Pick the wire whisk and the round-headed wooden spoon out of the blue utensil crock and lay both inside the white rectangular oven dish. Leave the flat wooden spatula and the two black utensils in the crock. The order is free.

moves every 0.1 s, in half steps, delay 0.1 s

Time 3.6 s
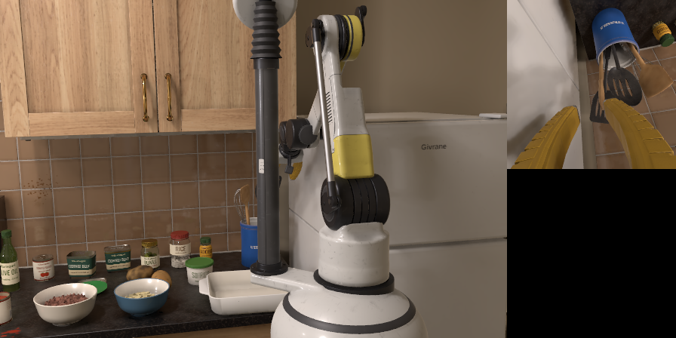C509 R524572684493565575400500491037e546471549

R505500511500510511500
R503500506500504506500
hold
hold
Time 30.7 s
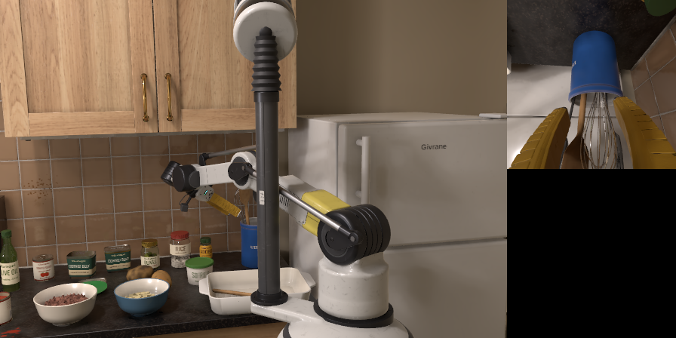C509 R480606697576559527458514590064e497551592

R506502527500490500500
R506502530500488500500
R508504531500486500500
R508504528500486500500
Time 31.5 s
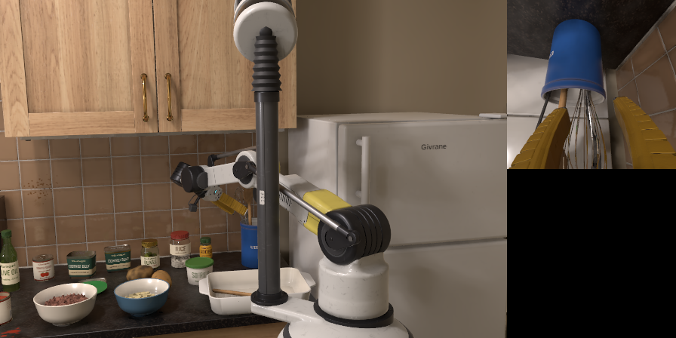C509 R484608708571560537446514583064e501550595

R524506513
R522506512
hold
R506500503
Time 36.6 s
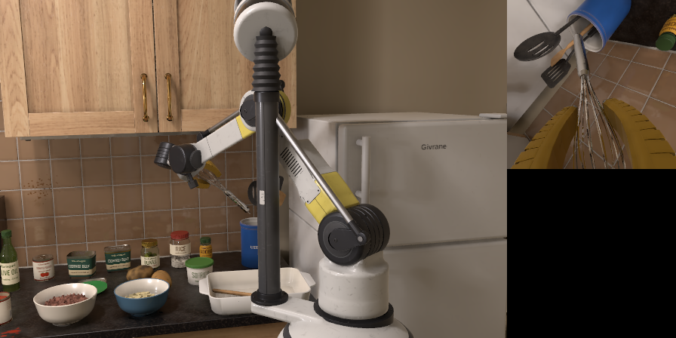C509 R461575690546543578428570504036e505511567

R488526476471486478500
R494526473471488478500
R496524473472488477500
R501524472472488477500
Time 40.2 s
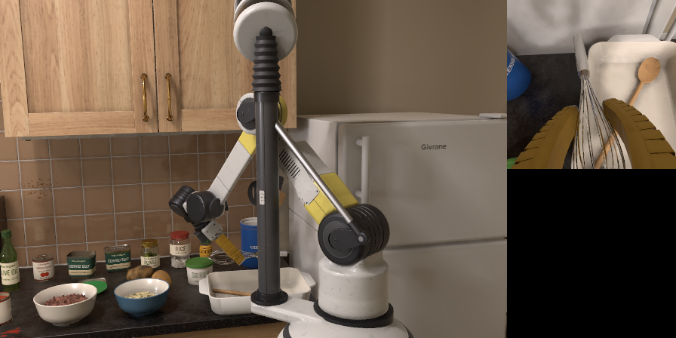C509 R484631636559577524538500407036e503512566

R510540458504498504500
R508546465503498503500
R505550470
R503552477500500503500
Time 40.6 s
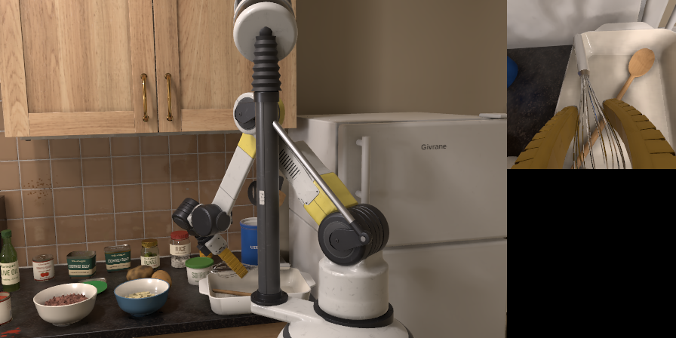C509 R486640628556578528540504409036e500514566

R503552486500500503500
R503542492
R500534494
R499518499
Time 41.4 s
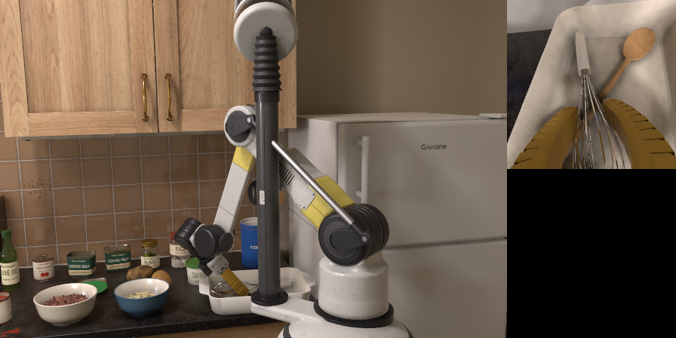C509 R487651625555578528540505409034e495520569

hold
R500502500500500500527
hold
hold
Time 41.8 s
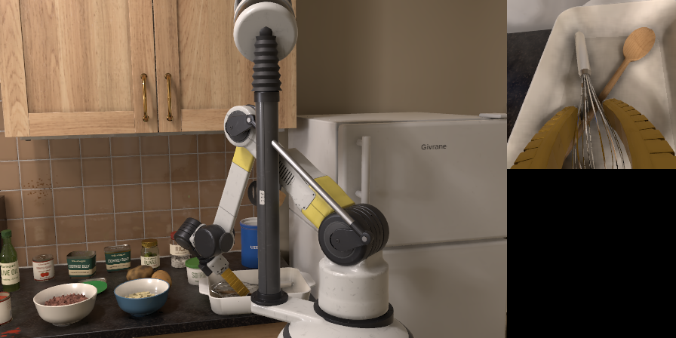C509 R487651625555578528540505409034e495520569

R500500500
hold
hold
hold
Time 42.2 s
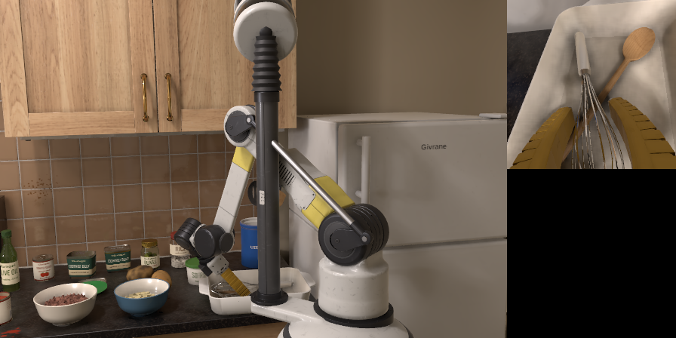C509 R487651625555578528540505409062e495520569

hold
R500490500
R500472503
R498452510
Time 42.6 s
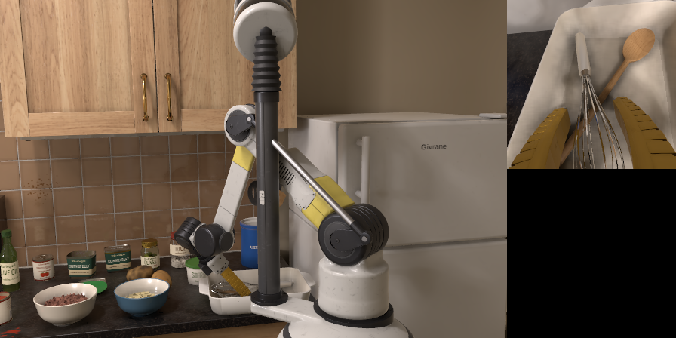C509 R487649625555578528540505409064e496520569

R497440520
R494436531
R492438544
R492444552
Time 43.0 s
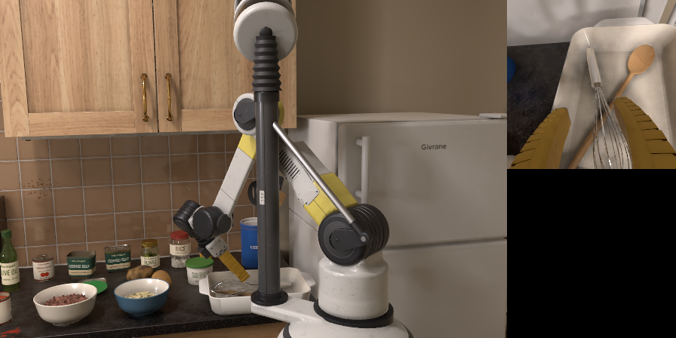C509 R486637630555579528540504408064e501513566

R489454555
R492466544
R495484524
hold
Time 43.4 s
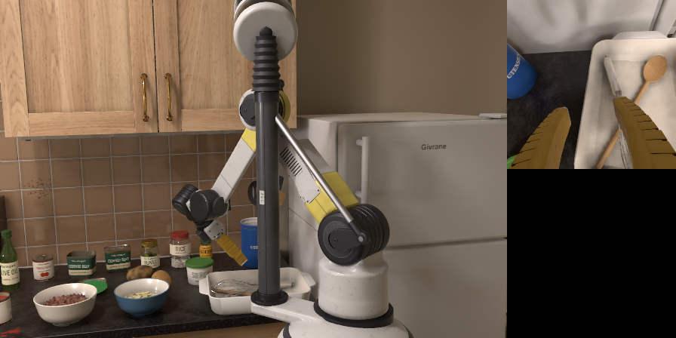C509 R484628639555579528540504408064e505510566

hold
hold
R498494513510508504460
R496488528520518506460
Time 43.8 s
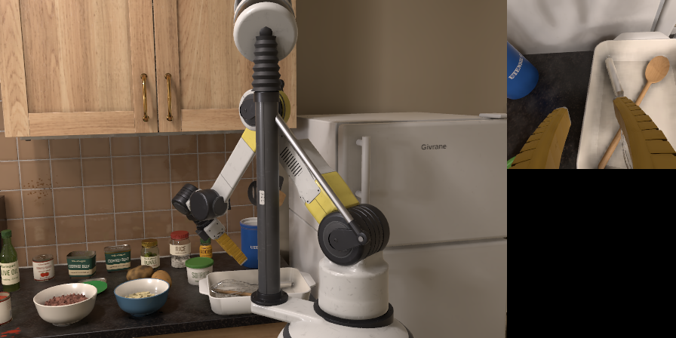C509 R484628640555578528540505408064e505510566

R496484542527528511460
R496482551532534514500
R497478555536534515460
R496476556539536515480
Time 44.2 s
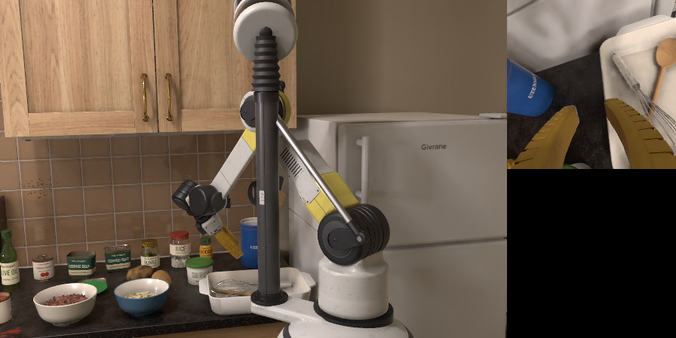C509 R483625649556577532518526405028e505511568

R494478555538536514500
R496478556538536514500
R496478556538536517500
R496476556538536517500
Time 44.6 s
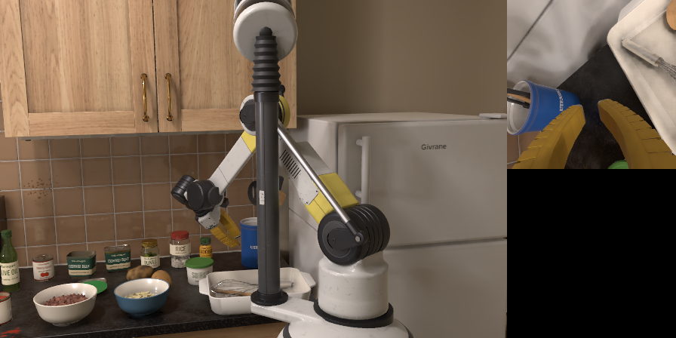C509 R482619662557573538486554417021e505514572

R494476555538536517500
R494476555538536517500
R497476555538536517500
R499478554536536515500
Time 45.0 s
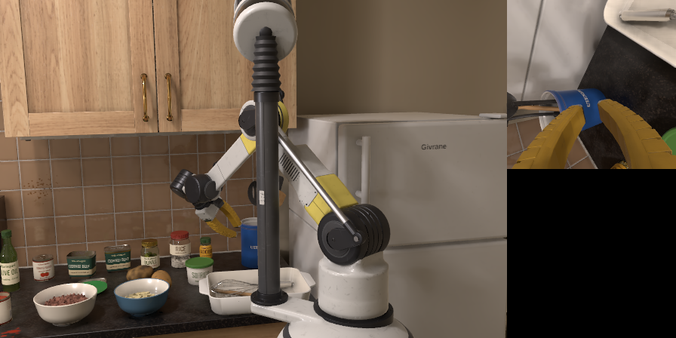C509 R481615672559569541462569438021e505517575

R496478554536534515500
R497476555538536517500
R499476554538536517500
R499478554538536517500
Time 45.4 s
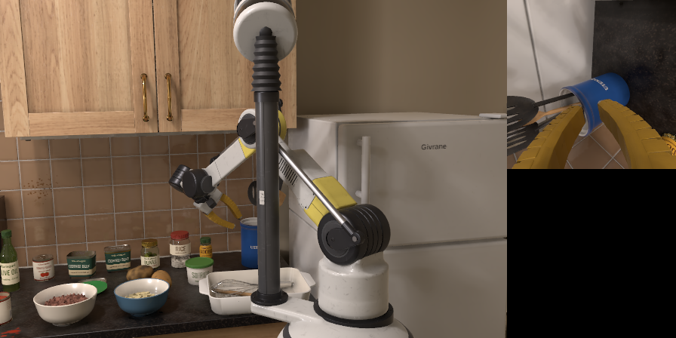C509 R481610684563566542441575471021e503523579

R497478552538534517500
R500476552538534517500
R503476552538536517500
R506478552539536515500
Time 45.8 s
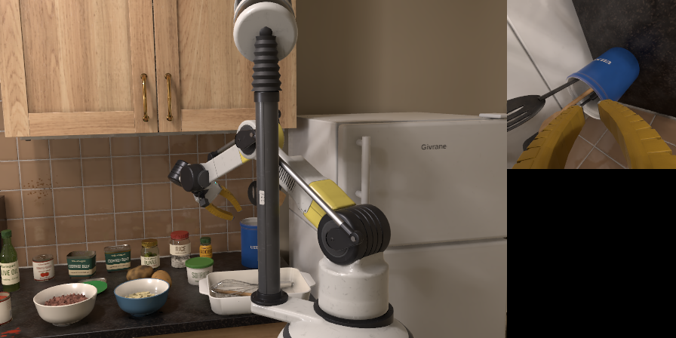C509 R481605695566562542429570508021e502530584

R506478550539536515500
R512478547539534515500
R517478544538534514500
R523480542538534514500
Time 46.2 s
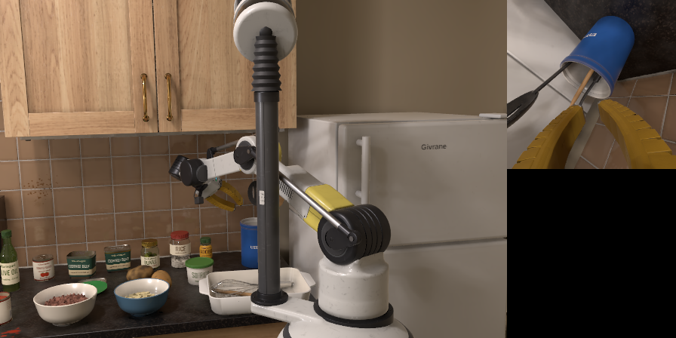C509 R483600706571558539430553548021e501544592

R529482536538536514500
R537482531535534514500
R545484524531530512500
R546488514527526511500
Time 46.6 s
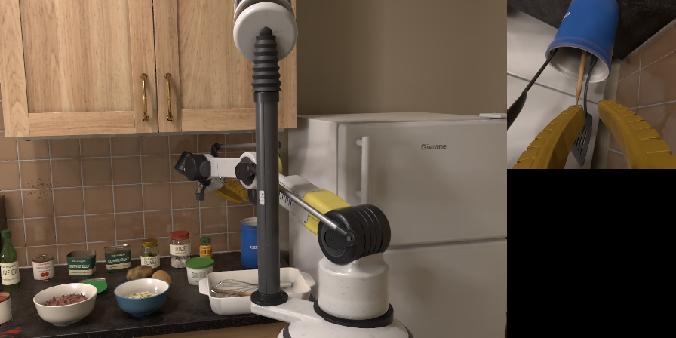C509 R490596712575556535440533573021e502552596

R547492505524522508500
R545494501518518508500
R545494498515516507500
R544496497514512506500
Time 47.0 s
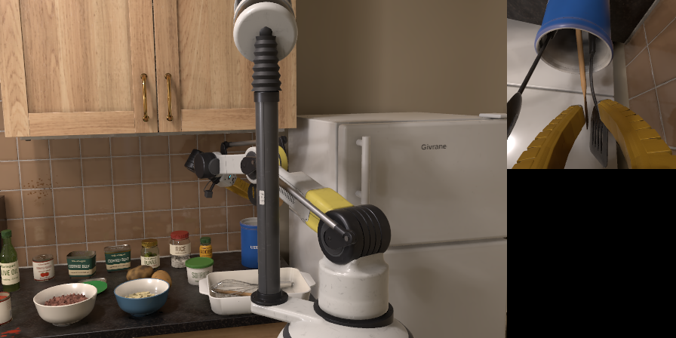C509 R499595713576556533451518585021e506549597

R537498495511510506500
R530498494508508506500
R518498496
hold
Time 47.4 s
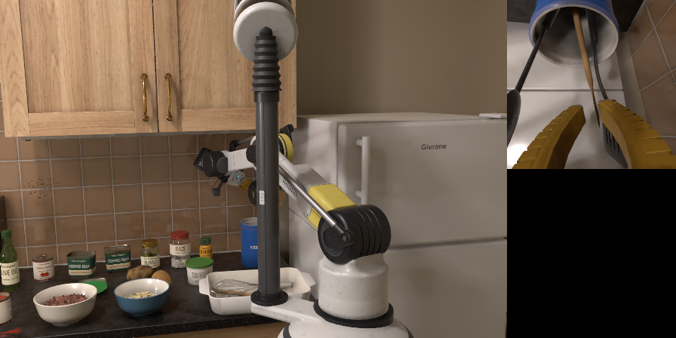C509 R507594712576556532456509589021e510541596

R500500500
hold
R501500501
R507500504
R512500510
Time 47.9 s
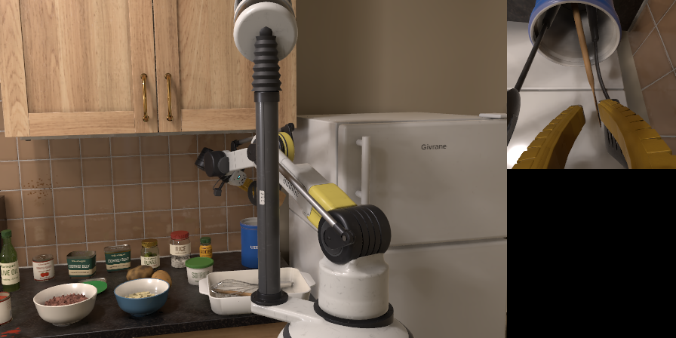C509 R507594712576556532456509590021e510540596

R518502513
R518502513
R518500510499498499500
R518500510
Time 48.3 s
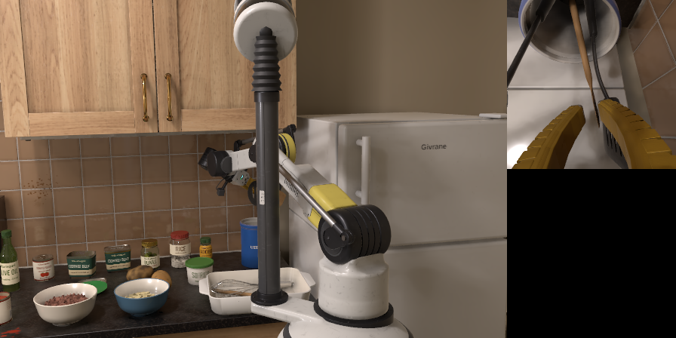C509 R510594715576556531456509590021e512541597

R520500509
R517500509
hold
hold
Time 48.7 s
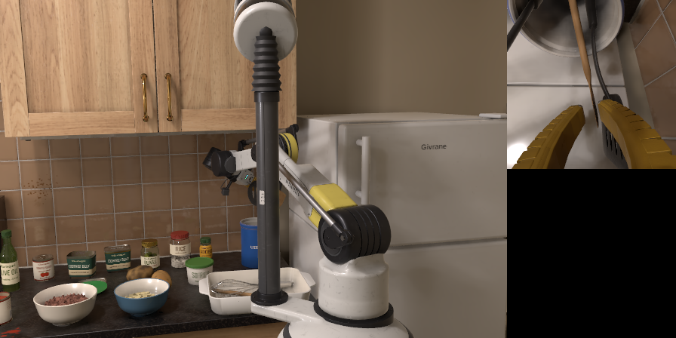C509 R514594717576556532456510589021e513541598

R500500500
hold
hold
R506506500
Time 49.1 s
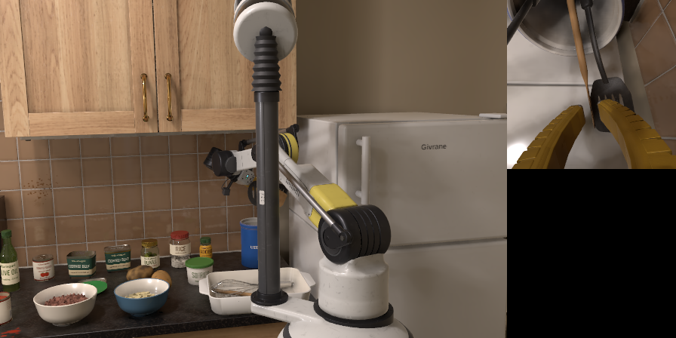C509 R514594717576556532456510589021e514541598

R510510502
R513512502
R511512503
R507508502
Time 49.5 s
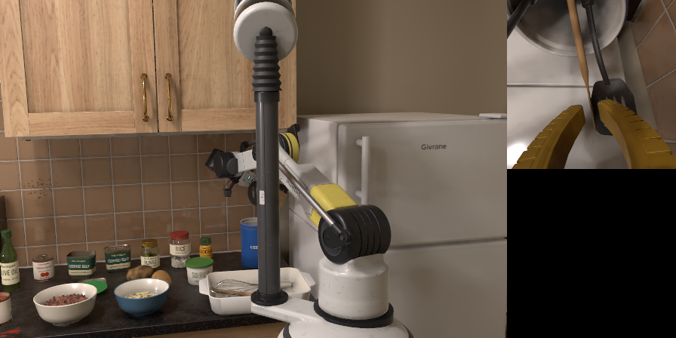C509 R516596717576556532456510589021e514540598

hold
hold
hold
R500500500500500500479
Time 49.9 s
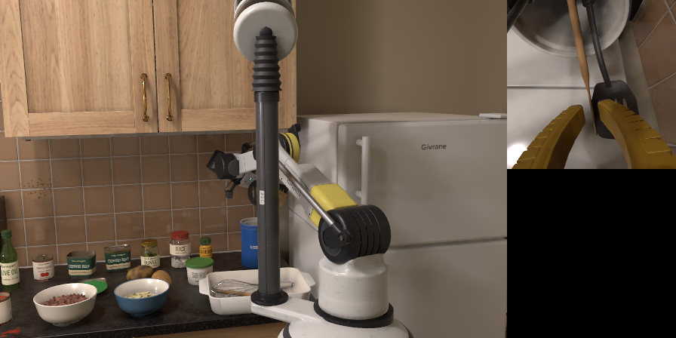C509 R517597717576556532456510589021e515540598

hold
hold
hold
hold
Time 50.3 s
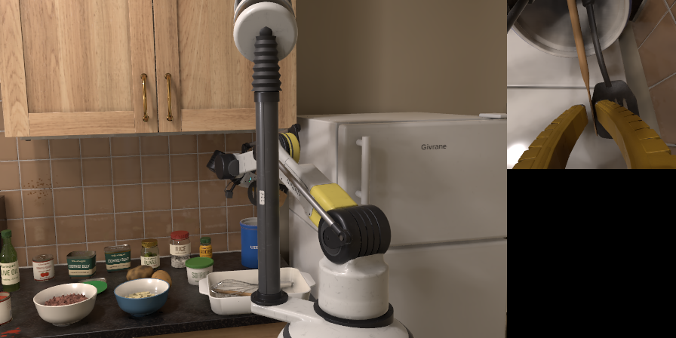C509 R517597717577556532456510589003e515540598

hold
hold
hold
R496496498502500496500
R490492496503498494500
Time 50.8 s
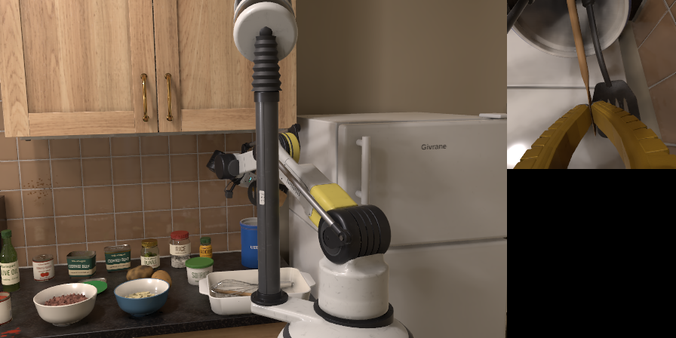C509 R517597717577556532456510589001e515540598

R482486492504496490500
R476482489505494487500
R471482489506494486500
R469484488507494485500
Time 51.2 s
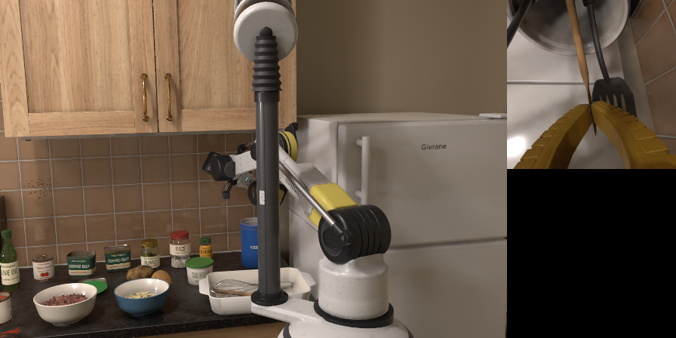C509 R514594716579550535454510588000e512539597

R469484488507494485500
R468486489507494485500
R469490491506494486500
R469492491506492486500
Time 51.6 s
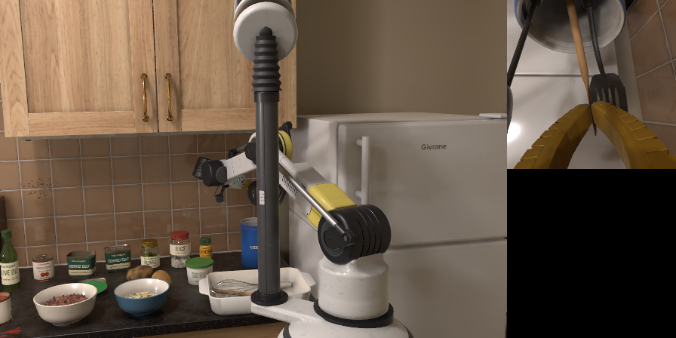C509 R507591714582540541451510587000e508539594

R471492489506492486500
R469492488507492485500
R468496486507494485500
R469496485509494486500
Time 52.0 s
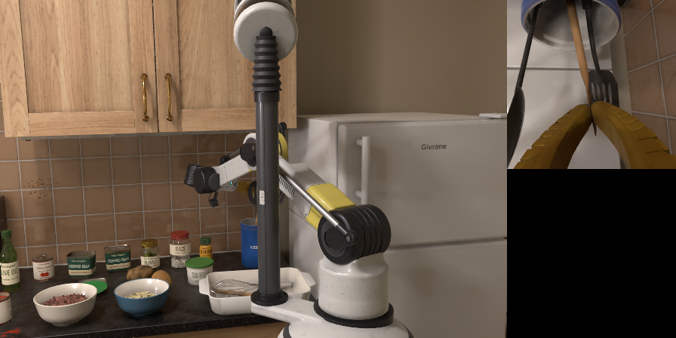C509 R501589711583529548447512584000e505539592

R472496482507492487500
R475494482507492487500
R476496481510492488500
R475498480512492489500
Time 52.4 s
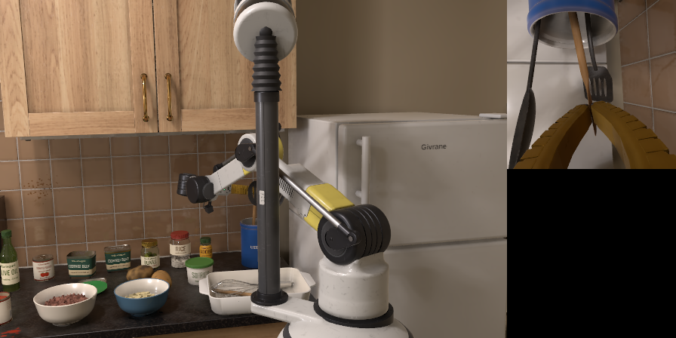C509 R495588708582518554444512582000e502539590

R478498477512492489500
R481498477510492490500
R481500477510492490500
R484502477512492492500
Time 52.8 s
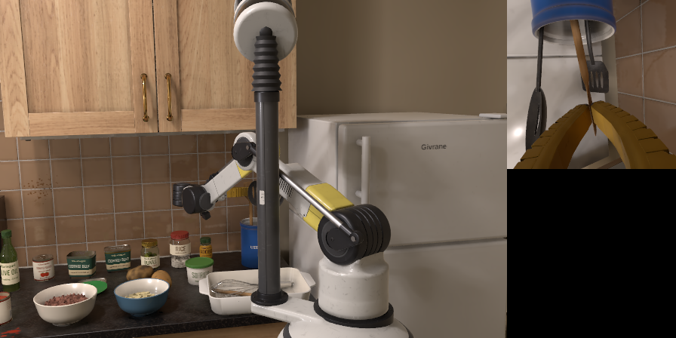C509 R490588703579506560439510579000e499538587

R486502477512492492500
R489502480510492493500
R491502484509494495500
R495502489507496496500
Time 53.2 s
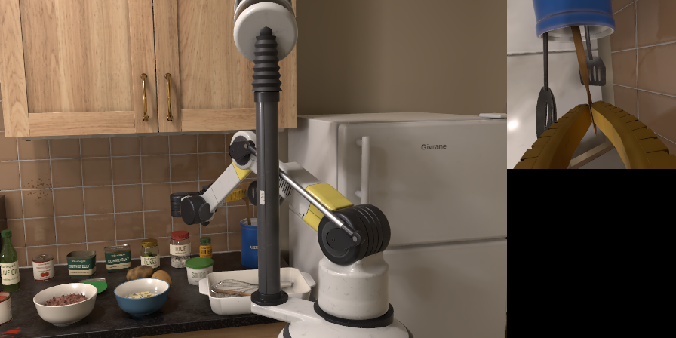C509 R487588699576498565435508576000e498537586

R497502494
hold
hold
R499500496503500500500
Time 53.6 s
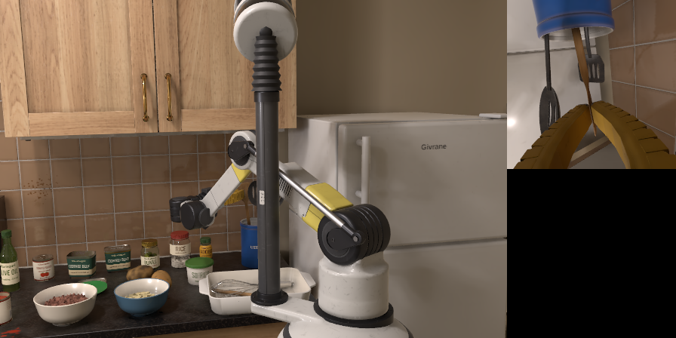C509 R486589697575494566434507575000e497537585

R499502490506500500500
R499502487506502500500
R497502489506502500500
R497502489506502500500
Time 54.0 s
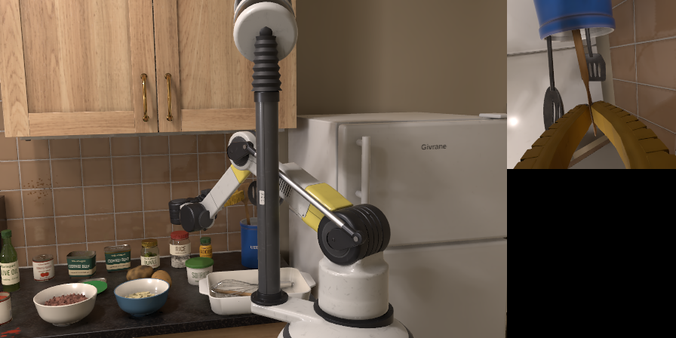C509 R486589696575492565435504576000e496537585

R497502489506500500500
R497504489506500500500
R499504487506502500500
R499506490504502499500
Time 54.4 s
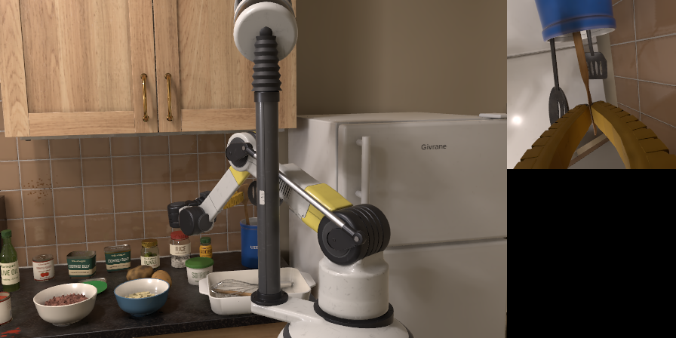C509 R486590693575490565435501576000e496538585

R497506491504500499500
R500504494503500500500
hold
hold
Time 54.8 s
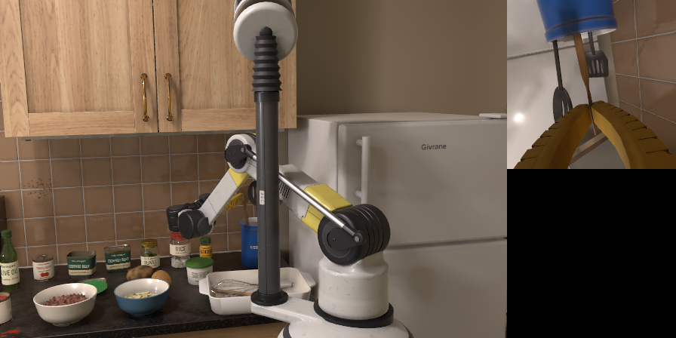C509 R485590691575487564435499576000e495539584

hold
R500504500500500500510
R500504500500500500508
hold
hold
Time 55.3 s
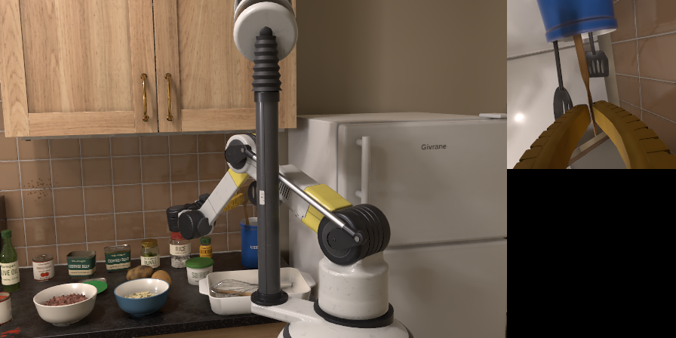C509 R485591691575487564435499576015e495539584

R501500501
hold
hold
hold
hold
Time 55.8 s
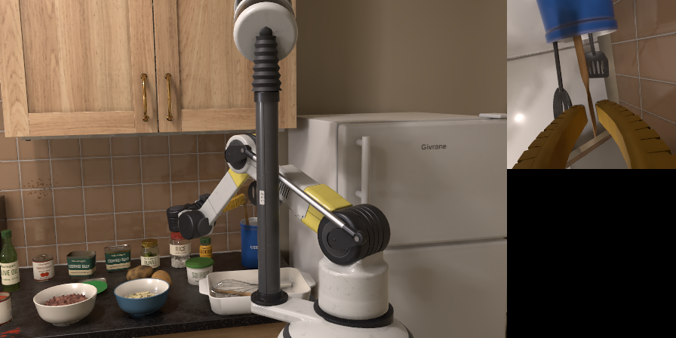C509 R485591692576487564435499576015e495540585

R489502491
R481504483
R472504477
R471504475
R471504475
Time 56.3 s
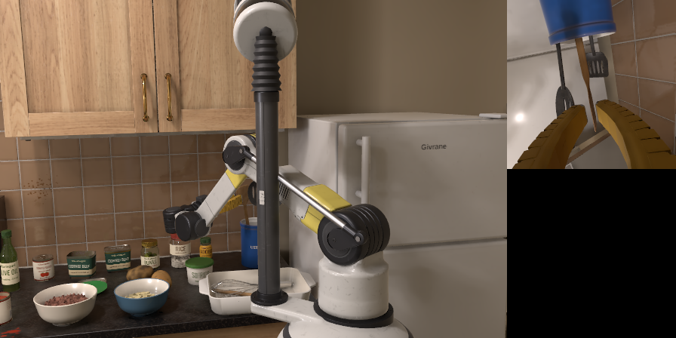C509 R482591689575487564435499576015e493540583

R475504477
R483502485
hold
hold
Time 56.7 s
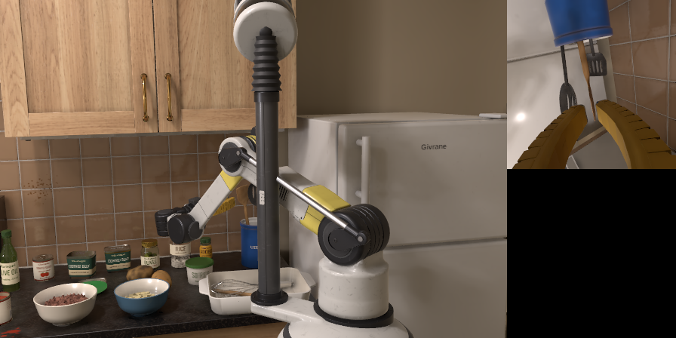C509 R477592684575487564435499576015e490541581

hold
R504496496492500497540
R509490489482498495540
R513482482473498492540
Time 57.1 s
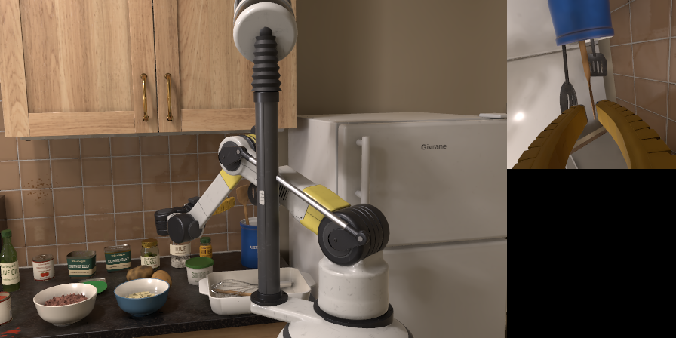C509 R477592684575489565435503576015e491540581

R516478479468498489540
R518478478465496486540
R518476478465496486540
R520476478462498486537
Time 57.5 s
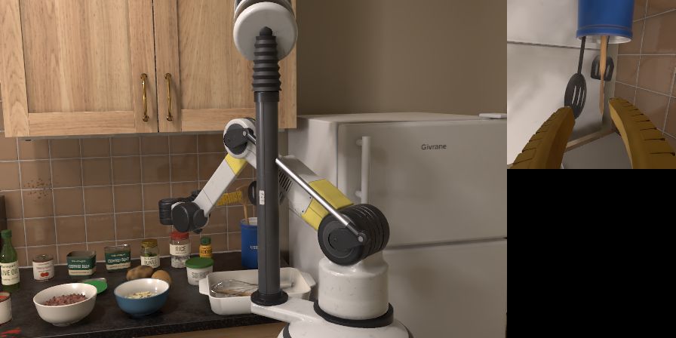C509 R481587679573498568434526571061e494529576

R522476479462498486500
R523476484464496485500
R524474485465496484500
R527474488468498484500
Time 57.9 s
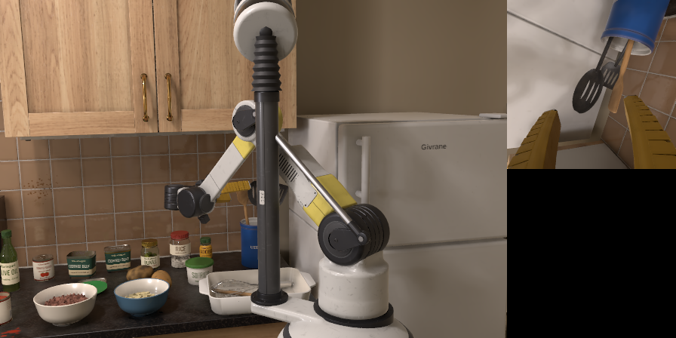C509 R485582675572509569437550559089e500517571

R529476489468498484500
R531476492467498482500
R533474494465496481500
R533472497465496481500
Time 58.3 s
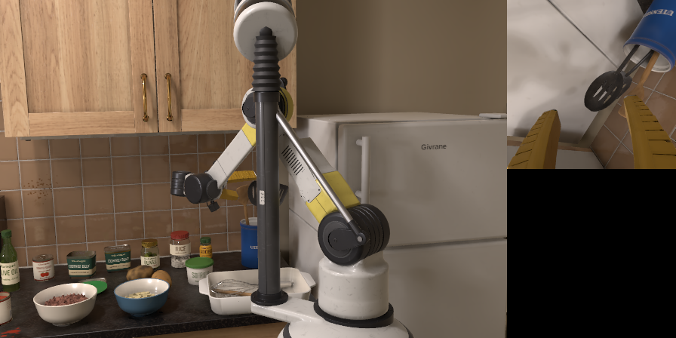C509 R491577673572517567443570543089e507509566

R535472499468496481500
R538472502469496479500
R538472502469494477500
R538472502469494477500
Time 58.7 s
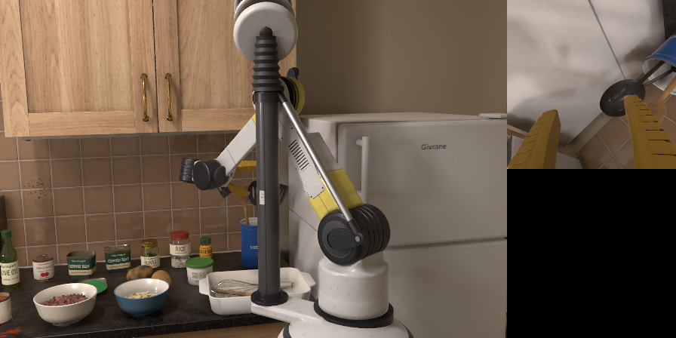C509 R499571673573523565454586522089e513503563

R540472504472492477500
R539472507471492475500
R539474509471490475500
R536478515474488475500
